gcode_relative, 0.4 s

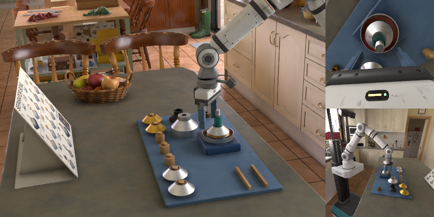R 590 87 1000, 0 1 -100, 34 94 1, 88. Base. Camera 490 1556 1646, 16 -91 -38, -99 -15 -5

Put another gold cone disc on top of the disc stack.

G91 G1 X86.7 Y-37.7 Z6.7 A-0.1 B-0.1 C0.4 S87.8
